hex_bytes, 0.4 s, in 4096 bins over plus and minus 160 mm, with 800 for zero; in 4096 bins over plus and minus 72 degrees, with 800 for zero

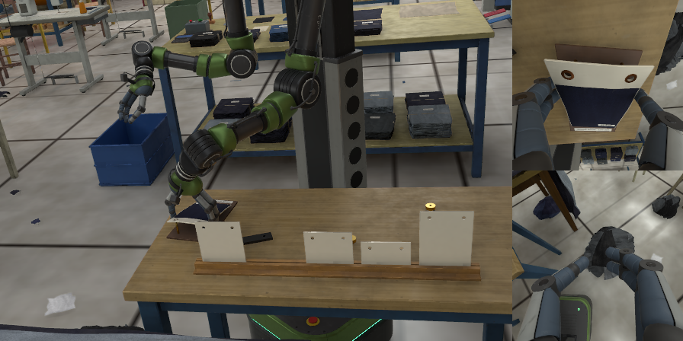R -504 637 1817, -47 74 -47, -70 0 71, 24, tips 0 -21 145, 12 20 147, -12 20 147. L -260 772 1341, 1 99 12, -93 -4 36, 103, tips 0 61 146, 12 -58 147, -12 -60 147. Base. Camera 1670, -5 44 90, 99 12 0

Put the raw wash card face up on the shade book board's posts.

800800800800800800CEF80080080080080080080080080080E7FB8467F17B97FF4E4800800800800800800800800800800800800
